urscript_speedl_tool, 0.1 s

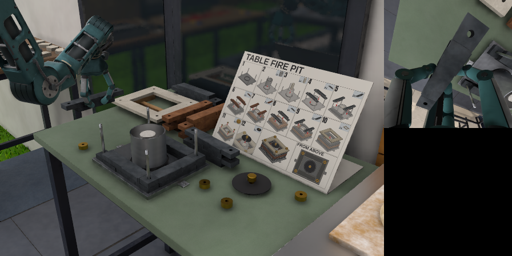R -310 465 1163, 0 100 0, 68 1 -73, 39, tips 0 -35 153, 21 12 150, -21 12 150. Base. Camera 603, -1 44 90, 100 2 0

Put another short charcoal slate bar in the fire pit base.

speedl(in_tool([-0.037, 0.221, -0.040, 0.00, 0.00, 0.00]), a=5)
rq_move(213)
set_thumb([0.000, 0.000, 0.000])
set_index([0.000, 0.000, 0.000])
set_middle([0.000, 0.000, 0.000])
set_base([0.000, 0.000, 0.00])
